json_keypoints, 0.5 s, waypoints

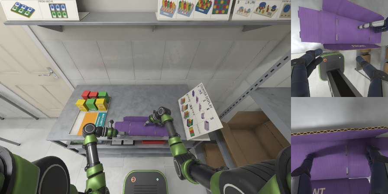R 516 -67 856, 1 -1 -100, -2 -100 1, 126, tips 0 -76 145, 12 75 147, -12 74 146. L 397 183 958, 22 -40 -89, -11 -92 39, 84, tips 0 51 146, 12 -50 147, -12 -50 147. Base. Head 0 50. Camera 107 2 1749, 64 0 -77, 0 -100 0
{"right": {"points": [515.7, -66.4, 975.9, 518.0, 5.7, 855.4, 514.8, -140.3, 856.5], "thumb": [0.0, -75.6, 145.4], "index": [11.5, 74.6, 146.7], "middle": [-11.5, 74.3, 146.4]}, "left": {"points": [370.5, 231.7, 1064.3, 391.3, 135.8, 977.8, 402.3, 230.7, 937.5], "thumb": [0.0, 50.8, 145.6], "index": [11.5, -50.0, 146.7], "middle": [-11.5, -50.1, 146.7]}, "base": [0.0, 0.0, 0.000], "head": [0.000, 0.880]}

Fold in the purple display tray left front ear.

{"right": {"points": [514.0, -66.8, 965.1, 514.1, -1.4, 843.0, 513.5, -139.5, 847.2], "thumb": [0.0, -64.1, 149.4], "index": [11.5, 71.6, 147.1], "middle": [-11.5, 70.3, 148.4]}, "left": {"points": [351.5, 255.5, 999.4, 386.1, 146.0, 936.8, 378.7, 229.0, 874.2], "thumb": [0.0, 51.2, 145.8], "index": [11.5, -50.3, 146.7], "middle": [-11.5, -50.4, 146.7]}, "base": [-0.4, -0.1, 0.000]}
